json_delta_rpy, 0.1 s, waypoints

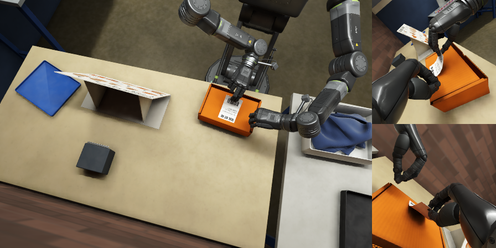R 513 4 948, 58 -15 -80, 82 4 58, 0, tips 14 40 123, 23 51 125, 6 51 125, -10 43 56, -22 42 51. L 563 118 936, -10 -23 -97, -3 97 -23, 0, tips 16 -48 122, 22 -52 126, 7 -50 124, -13 -51 122, -27 -53 109. Base. Camera 964 -21 1818, -29 -14 -95, -38 93 -2

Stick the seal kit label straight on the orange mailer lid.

{"right": {"position": {"x": -4.8, "y": -0.3, "z": -9.7}, "rotation": {"roll": 0.0, "pitch": 0.0, "yaw": -0.1}, "thumb": {"thumb_x": 0.5, "thumb_y": 10.9, "thumb_z": -4.0}, "index": {"index_x": -1.3, "index_y": -5.3, "index_z": -2.2}, "middle": {"middle_x": -0.5, "middle_y": -6.1, "middle_z": -3.2}, "ring": {"ring_x": -0.3, "ring_y": -0.6, "ring_z": 0.2}, "little": {"little_x": 0.6, "little_y": -0.4, "little_z": 0.2}}, "left": {"position": {"x": 0.2, "y": -0.5, "z": 0.2}, "rotation": {"roll": -0.1, "pitch": -0.3, "yaw": 0.0}, "thumb": {"thumb_x": 5.2, "thumb_y": -34.4, "thumb_z": -22.3}, "index": {"index_x": -3.9, "index_y": 24.4, "index_z": -13.1}, "middle": {"middle_x": -1.5, "middle_y": 10.8, "middle_z": -6.1}, "ring": {"ring_x": 0.0, "ring_y": 0.1, "ring_z": 0.0}, "little": {"little_x": -0.1, "little_y": 0.1, "little_z": 0.0}}, "base": {"forward": 0.1, "left": 0.5, "turn_left": 0.0}}
